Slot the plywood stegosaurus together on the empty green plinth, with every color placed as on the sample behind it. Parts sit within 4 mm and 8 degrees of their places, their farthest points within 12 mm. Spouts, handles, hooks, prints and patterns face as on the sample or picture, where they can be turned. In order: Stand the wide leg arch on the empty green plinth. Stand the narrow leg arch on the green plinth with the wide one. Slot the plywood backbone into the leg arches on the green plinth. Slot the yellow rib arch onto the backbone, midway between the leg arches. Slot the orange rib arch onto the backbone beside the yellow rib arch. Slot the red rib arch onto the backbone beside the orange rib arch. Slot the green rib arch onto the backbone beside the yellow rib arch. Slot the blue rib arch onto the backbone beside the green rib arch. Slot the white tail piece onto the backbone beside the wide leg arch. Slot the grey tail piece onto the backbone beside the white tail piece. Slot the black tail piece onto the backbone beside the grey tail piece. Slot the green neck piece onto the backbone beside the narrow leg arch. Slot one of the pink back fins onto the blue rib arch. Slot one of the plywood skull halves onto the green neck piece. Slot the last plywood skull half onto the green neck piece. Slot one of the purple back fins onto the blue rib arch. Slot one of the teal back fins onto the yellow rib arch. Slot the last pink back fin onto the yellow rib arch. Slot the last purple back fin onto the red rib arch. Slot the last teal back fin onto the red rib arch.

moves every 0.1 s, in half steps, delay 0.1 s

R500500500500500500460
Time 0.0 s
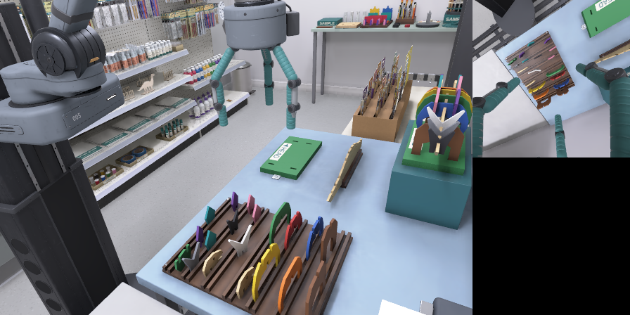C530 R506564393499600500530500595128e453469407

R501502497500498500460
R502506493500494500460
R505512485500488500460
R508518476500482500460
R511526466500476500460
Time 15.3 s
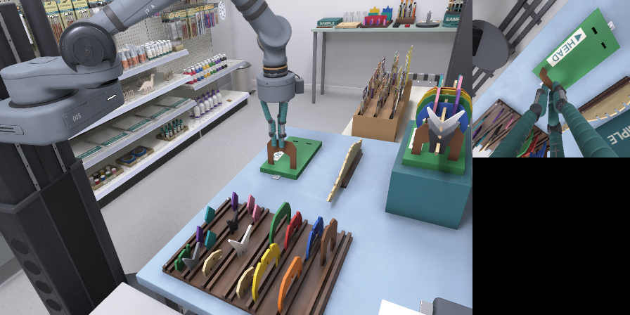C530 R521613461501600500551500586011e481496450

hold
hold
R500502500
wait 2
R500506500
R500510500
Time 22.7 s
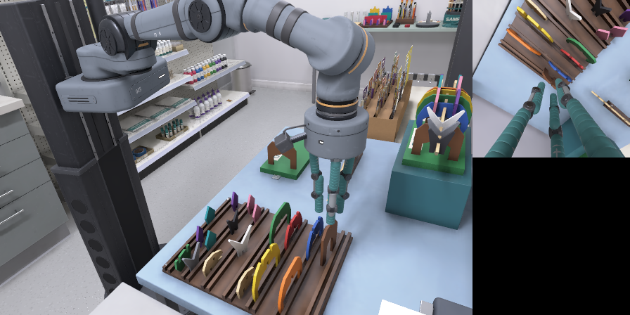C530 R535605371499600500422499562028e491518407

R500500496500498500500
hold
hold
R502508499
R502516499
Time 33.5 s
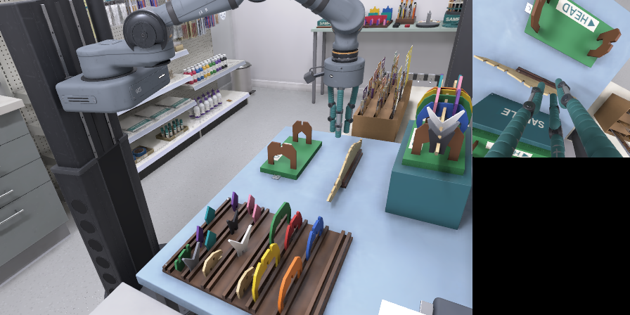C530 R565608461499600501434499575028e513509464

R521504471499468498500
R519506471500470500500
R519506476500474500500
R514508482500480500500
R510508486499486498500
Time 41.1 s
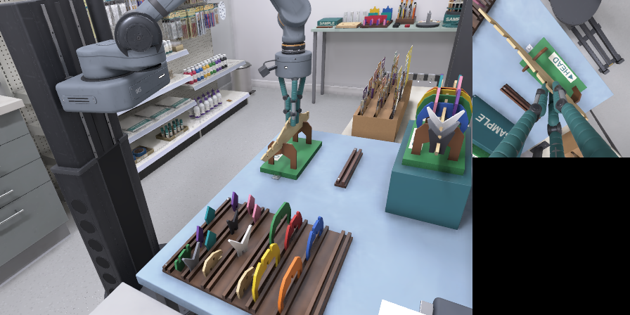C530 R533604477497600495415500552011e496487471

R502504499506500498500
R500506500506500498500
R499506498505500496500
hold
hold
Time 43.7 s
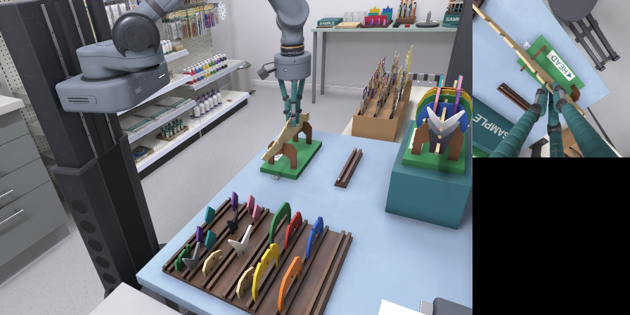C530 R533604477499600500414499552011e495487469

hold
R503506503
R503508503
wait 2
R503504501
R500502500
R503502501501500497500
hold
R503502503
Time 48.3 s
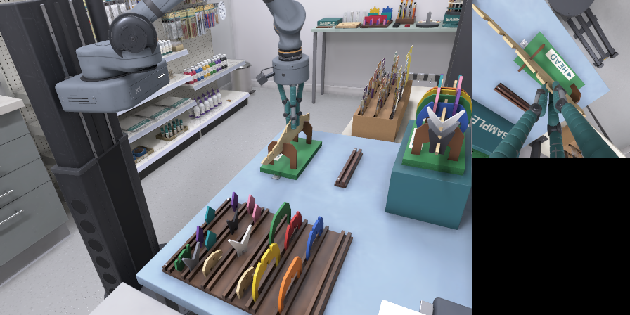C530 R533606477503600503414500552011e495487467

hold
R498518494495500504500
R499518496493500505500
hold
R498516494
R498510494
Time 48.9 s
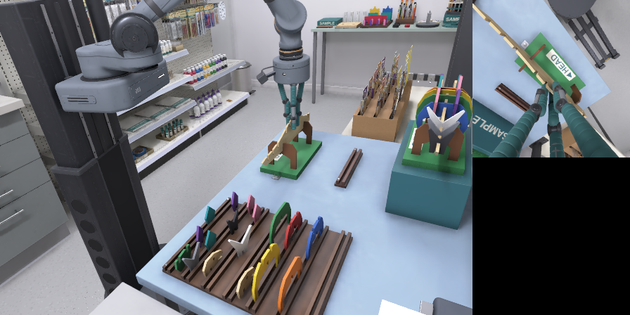C530 R533606477501600501415500552011e496487468

R495504493500500500500
R495502493502500499500
hold
hold
hold
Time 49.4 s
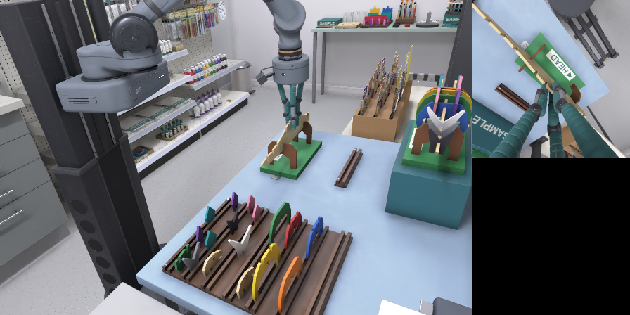C530 R533606477502600503415500552011e495487467

R499514496496500501500
R499520496
R495520491
R493520488
hold
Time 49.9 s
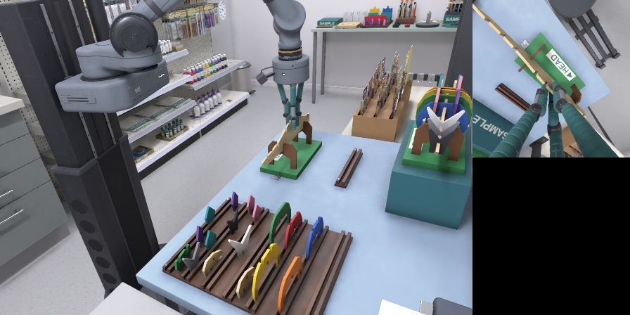C530 R533607477502600502414501552011e495487468

hold
R492522486497500503500
hold
R492524484
R491524482
hold
R491524482
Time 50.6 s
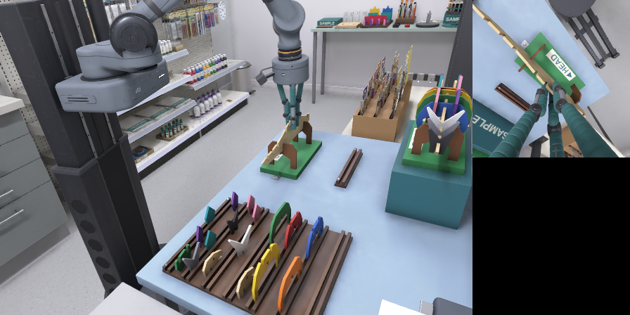C530 R533607477502600502414501552011e495487467

hold
hold
R497518493
R500514500498500501500
R500506500500500500500
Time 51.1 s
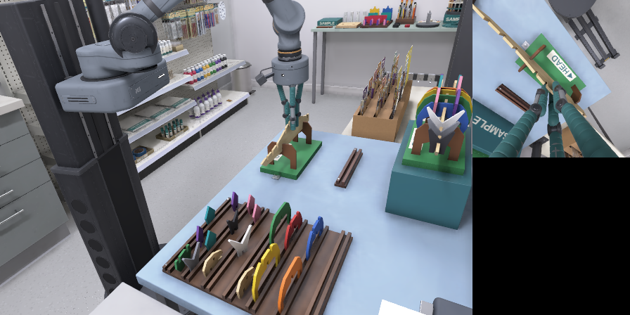C530 R533607477502600502415501552011e495487468

R500500500
hold
R500500500500500500510
R500500500500500500507
hold
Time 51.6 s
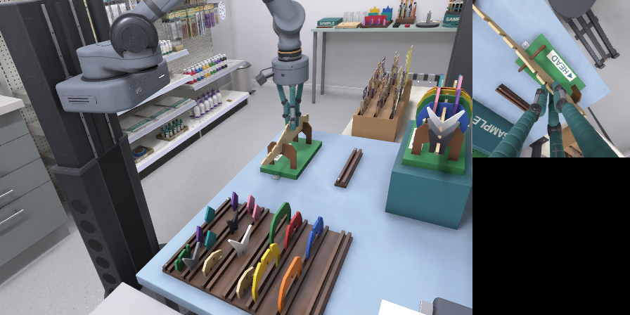C530 R533607477502600502414501552018e495487468

hold
R500498500
R502490499
R501478497
R500460500
R497448493
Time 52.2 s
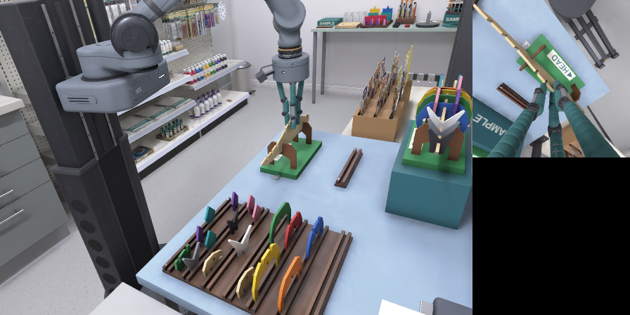C530 R533603476502600502414501552018e492484467

R491456459
R481474422498500501510
R476492402
R477506400
R478512402
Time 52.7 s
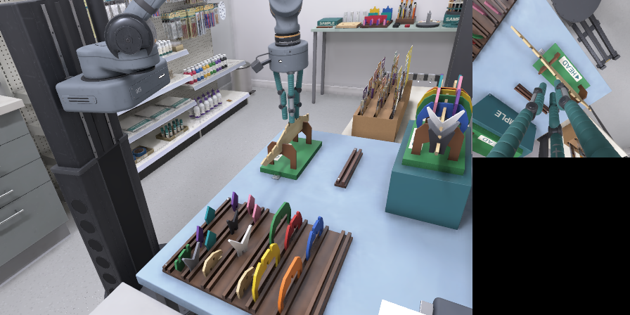C530 R529595459502600502414501552028e486478454

R476512402499500503500
R475512400
R477512400
R477510400
R476510402498500501500
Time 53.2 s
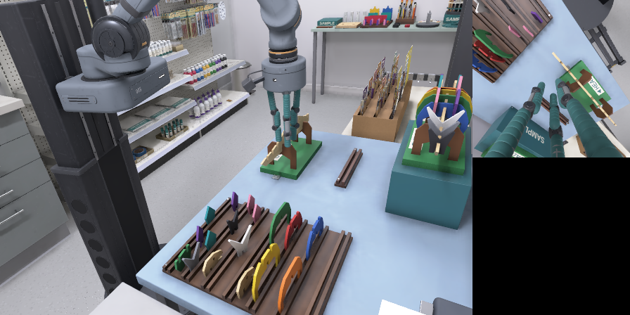C530 R522598432501600502414500552028e482480436

R476512402
R478512402
R477512400498500501500
R475510400
R475510400498500501500
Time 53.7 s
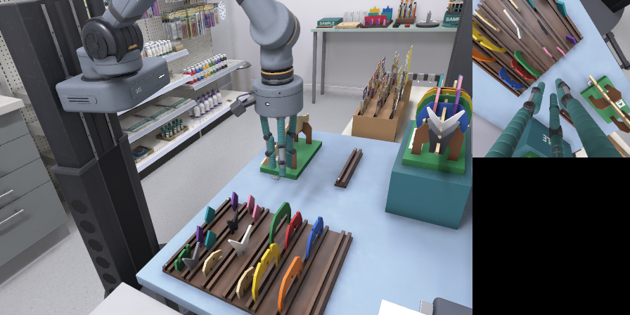C530 R516601407501600502414500551028e478484423

R475510400
R477512400498502501500
R478512402
R476512402498500501500
R476510404
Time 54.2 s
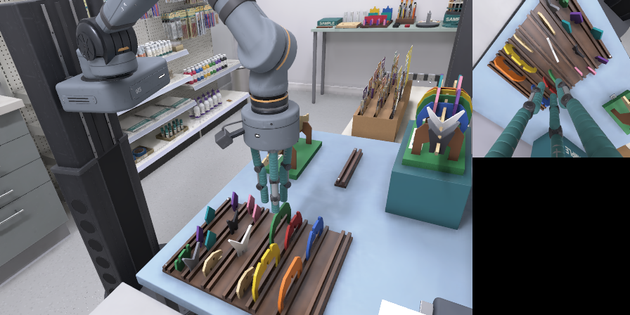C530 R508604377500600502415499552028e472494403

R481508417498500501500
R483508434
R490506457
R494504472
hold
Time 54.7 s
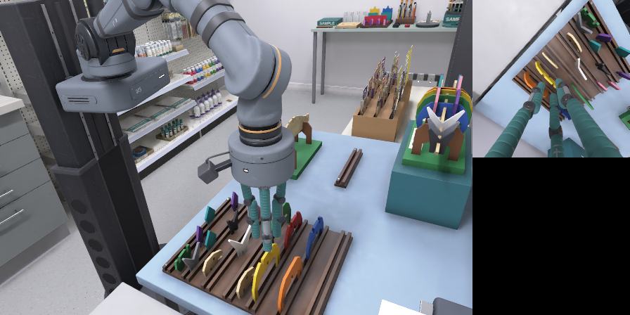C530 R504606359499600501414499552028e470502395

R500500496498500501500
hold
hold
R501510502
R501520502
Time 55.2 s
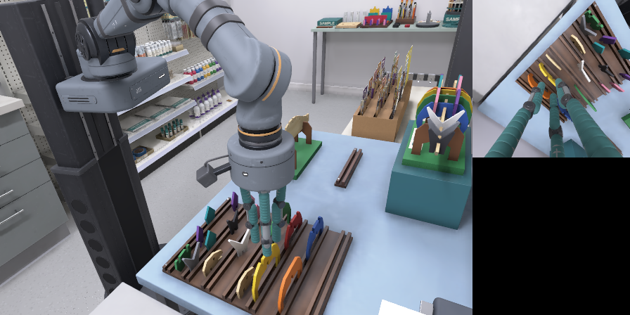C530 R503607358499600501414499552028e470502395

R501524502
R500522500
R500522500
R500522500
R502516499
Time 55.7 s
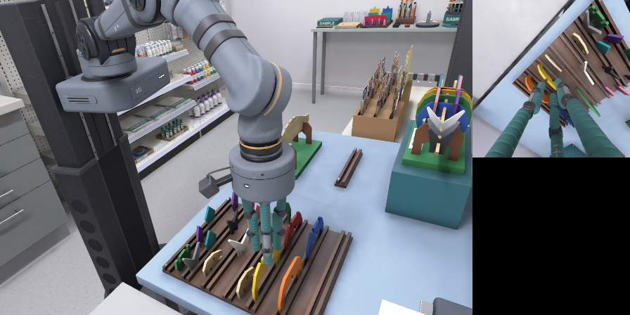C530 R503612358499600501415499552028e471506394

R501510497
hold
R498502501
hold
hold
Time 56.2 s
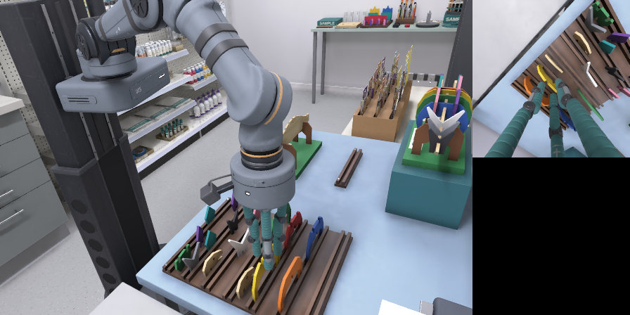C530 R503615358499600500414499552028e471507394

hold
R500500500500500500472
hold
hold
hold
hold
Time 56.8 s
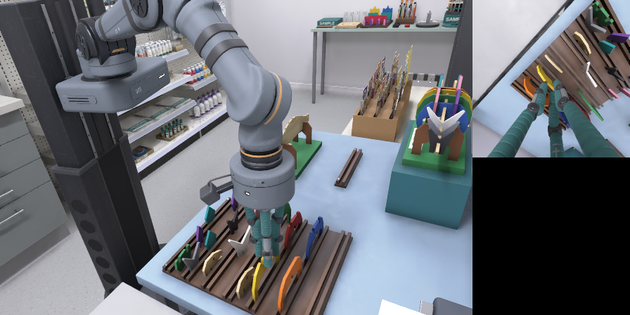C530 R503615358499600500414499552012e471507394

hold
hold
hold
hold
hold
R500490500
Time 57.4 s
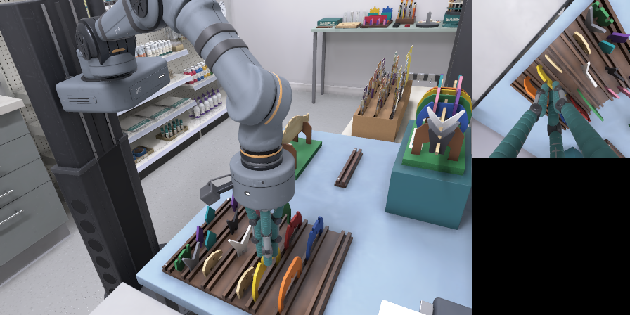C530 R503615358499600500414499552011e471507394

R500476500
R500456500
R501440504500502500500
R506424526500508500500
R510416550500518500500
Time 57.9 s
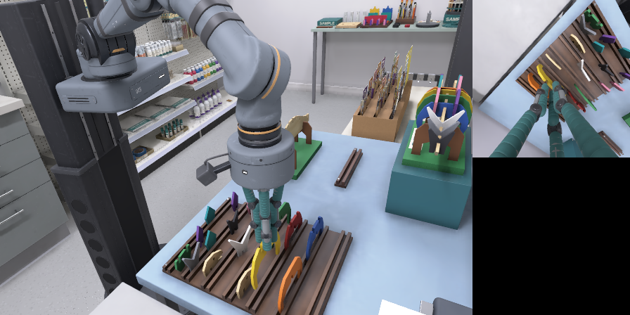C530 R504602360500600500416500554011e469497397

R517426573501526502500e494436552
R520446587503532501500
R521470595503536501500
R522486598503536501500
R525492600501536502500
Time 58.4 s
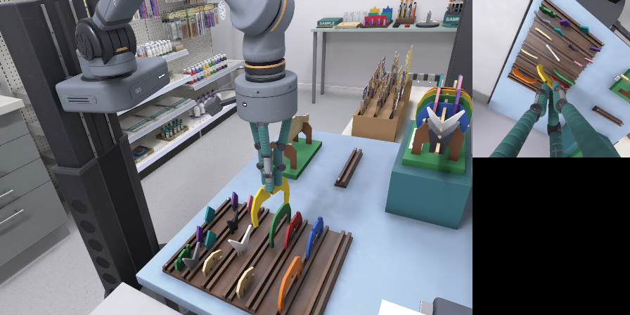C530 R509589383499600500436500577011e470482412

R523492600500538500500
R523492600500538500500
R522492598502536499500
R522492598502536499500
R522492598503538501500
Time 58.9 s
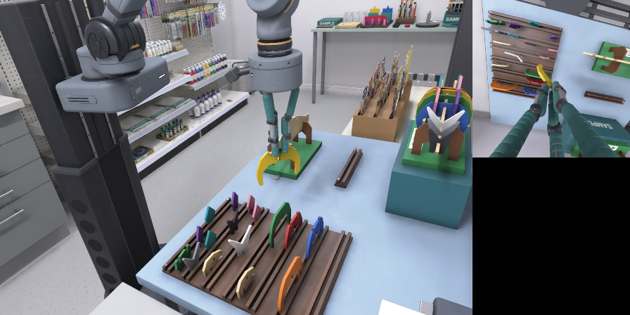C530 R516586411500600499467501594011e474475429

R522492598501538502500
R524492598500536500500
R524492598500536500500
R522492598502538499500
R522492598502538499500
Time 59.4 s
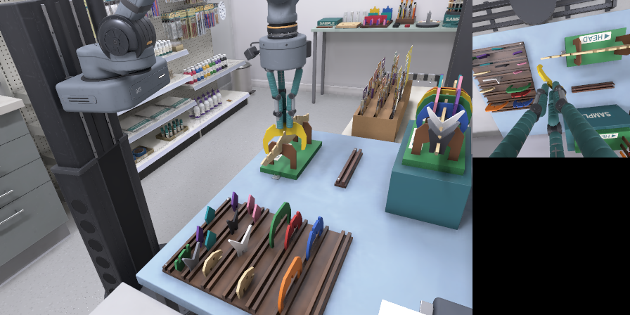C530 R523584438499600499502501600011e479472446

R522492598500536500500
R522496598500536500500
R524502598502536499500
R522508598502538499500
R523514594500536500500
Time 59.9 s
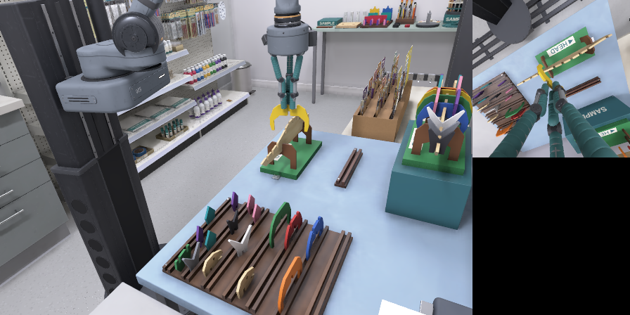C530 R529584465499600499537501593011e485472463

R518524576500528500500
R512534553502520499500
R506532528502512499500
R503524507
R500512500
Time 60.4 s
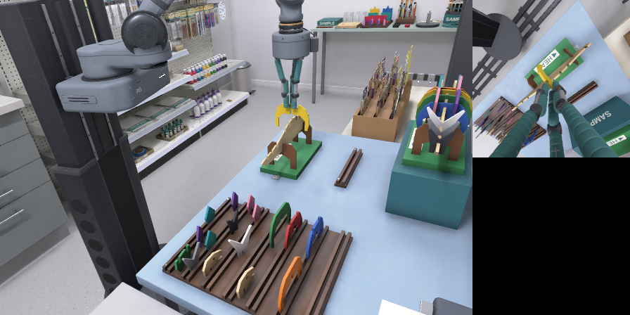C530 R532591478498600499551502586011e491477471

R500504500499500498500
R500500500
R500500500500500500500
hold
hold
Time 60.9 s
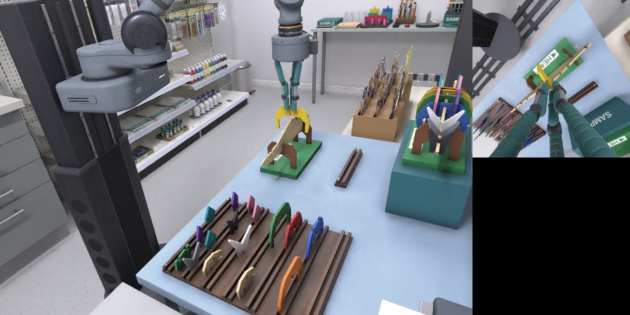C530 R532592478499600499551501586011e491477471

R500504500
R502510499501500502500
R503514501
R502516499
R500516500
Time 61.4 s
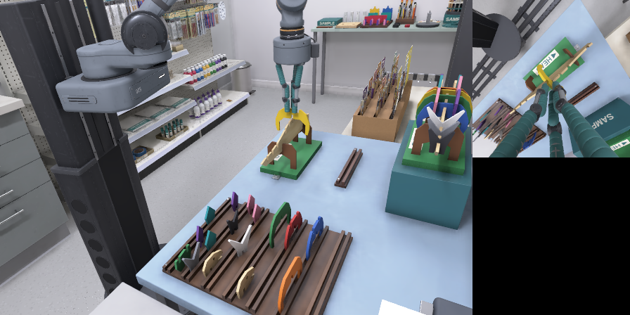C530 R533595478498600499551502586011e493479472

R500512500
R500512500
R502512499
R502510499
R502510499
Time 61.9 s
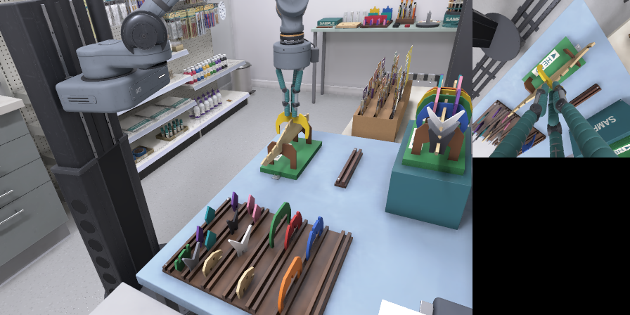C530 R533597478498600499551502586011e494480472

R500510500
R502510499
R502512499
R502512499
R502510499
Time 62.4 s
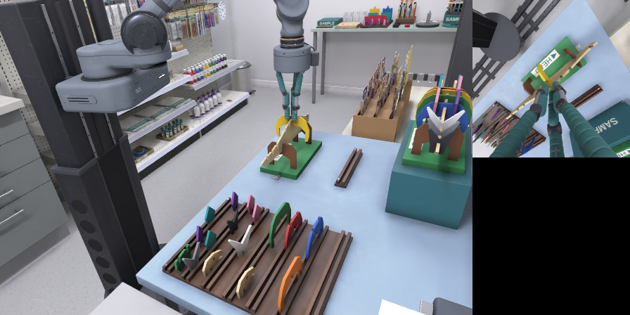C530 R533600478498600499551502586011e496482472

R502510499
hold
hold
R502504499
R502500499500500500510
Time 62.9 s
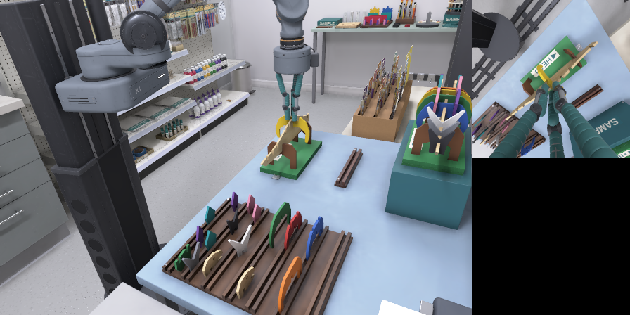C530 R533600478498600500552501586011e496482472

R502500499500500500507
hold
hold
R500500500
R500492500
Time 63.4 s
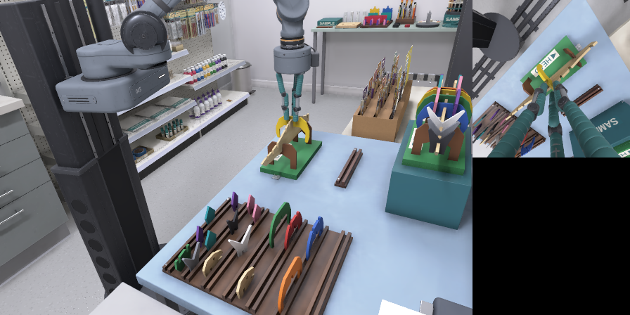C530 R533600478498600500552501586018e496482472

R499480496
R496464484500494500500
R494458466500488500510
R490474435500478500500
R489496408501468502500
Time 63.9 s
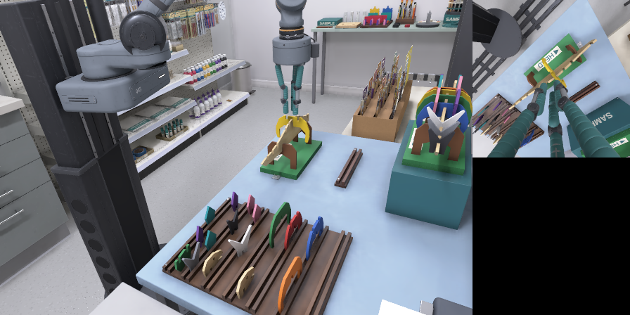C530 R531592470498600499543501590022e491477466

R487510398501464502500
R486514396500464500500
R485514399500464500500
R485514399500464500500
R486514396500464500500
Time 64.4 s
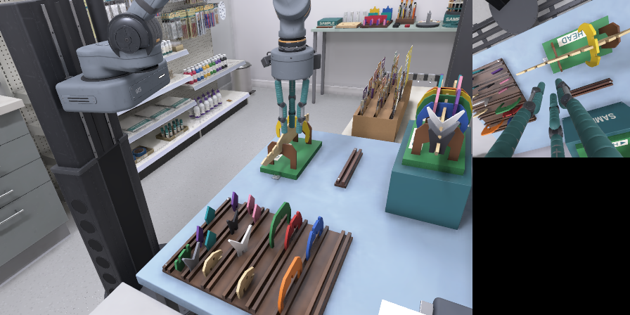C530 R527595442498600500510500600028e488479447

R486514396500464500500
R487514398499464498500
R485514399499464498500
R485514399500464500500
R484514397500462500500
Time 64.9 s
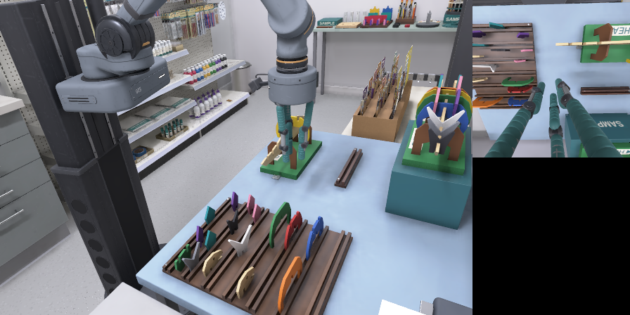C530 R523599413498600501475499597028e485484429

R486514396497462499500
R487514398497464499500
R485514399500464500500
R485514399500464500500
R486514396499464498500
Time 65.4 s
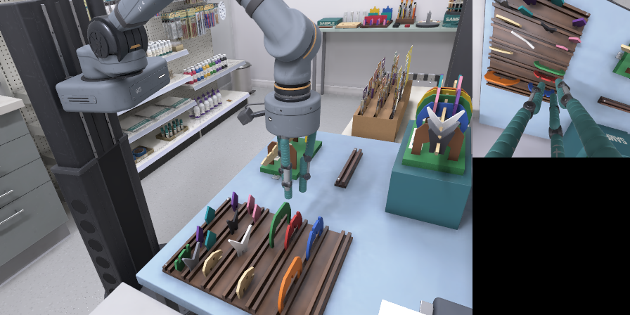C530 R519603385498600501443498582028e481494411

R487514398499464498500
R485514399497464499500
R486514401497464499500
R489512414497468499500
R493510432499474498500
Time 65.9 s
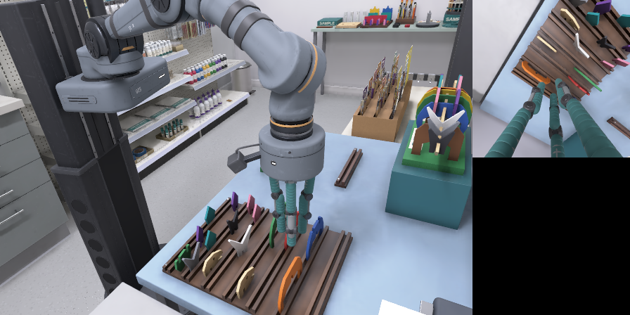C530 R514607358499600501420498559028e477510397

R497506452497482499500
R499504468497490499500
hold
R500500496
hold
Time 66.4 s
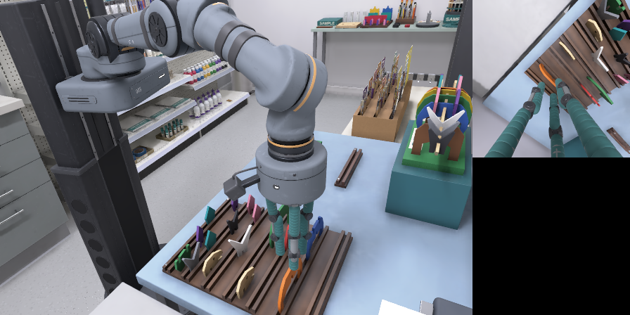C530 R514608351499600501414499552028e477519393

hold
R502510499
R501520497
R501522497
R499522498
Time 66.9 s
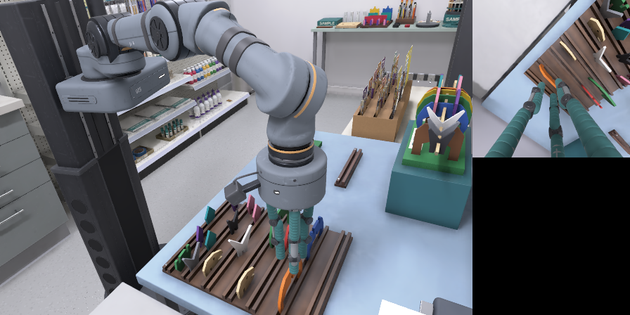C530 R514612351499600500415499552028e477521393

R500524500
R500524500500500500500
R500518500
R500510500
R500504500
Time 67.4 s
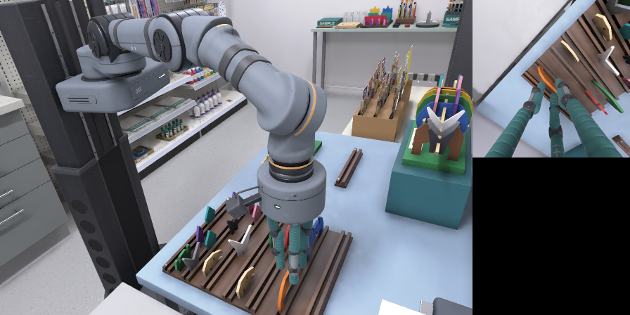C530 R514617351499600500414499552028e477525393

hold
hold
R502500499500500500472
R500500500
hold
hold
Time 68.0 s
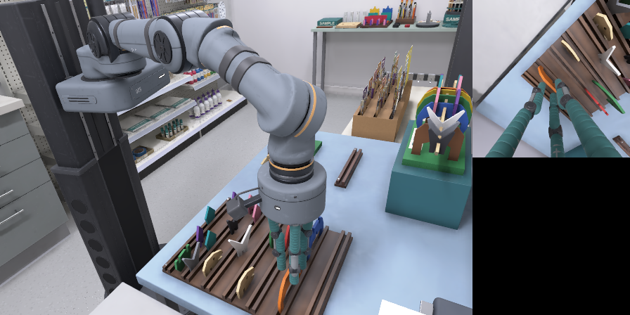C530 R514617351499600500414499552019e477525393

hold
hold
hold
hold
hold
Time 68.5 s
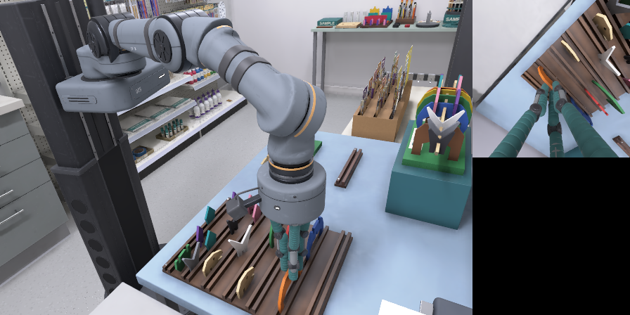C530 R514617351499600500414499552011e477525393

hold
R500490500
R500478500
R500460500
R501444504
R504430528500510500500
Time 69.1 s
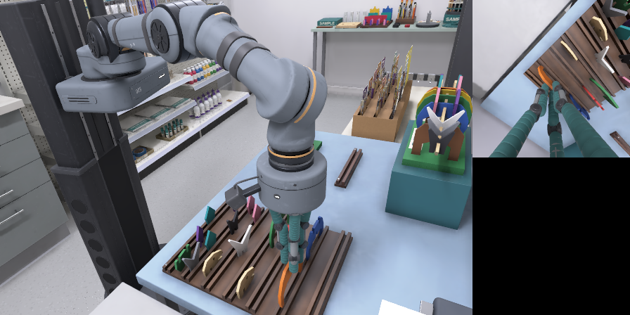C530 R514609351500600500415500552011e477519393

R507424557501520502500
R511432579501524502500
R514450589501528502500e500424549
R516468592503530501500
R513480596503532501500
